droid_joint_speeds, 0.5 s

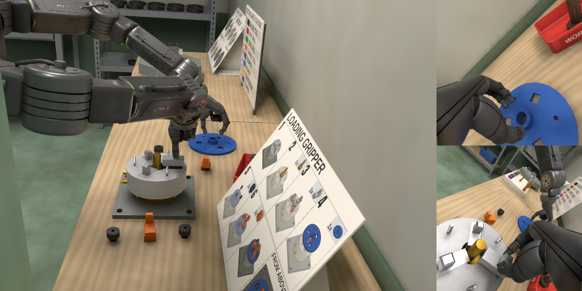R joints 87 25 -100 78 119 -50 -48, 537 4 991, -4 2 -100, 1 100 2, 3, tips 13 28 104, 13 50 105, 6 38 53, -9 35 47, -18 35 43. L joints 85 46 -113 71 66 -33 47, 652 317 910, 0 0 -100, -100 -2 0, 38, tips 12 -14 104, 20 -65 105, 5 -64 105, -8 -34 56, -18 -33 50. Torso joints 788. Base. Camera 538 -916 1447, 10 90 -43, 99 -7 7

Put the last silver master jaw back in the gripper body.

[0.04, -0.14, -0.07, -0.13, -0.02, -0.16, 0.11, 1.00, 0.000, 0.000, 0.000, 0.000, 0.000, 0.000, 0.000, 0.000, 0.000, 0.000, 0.000, 0.000, 0.000, 0.000, 0.000, 0.00, 0.00, 0.00, 0.00, 0.00, 0.00, 0.00, 0.53, 0.000, 0.000, 0.000, 0.000, 0.000, 0.000, 0.000, 0.000, 0.000, 0.000, 0.000, 0.000, 0.000, 0.000, 0.000, 0.000, 0.000, 0.000, 0.000]
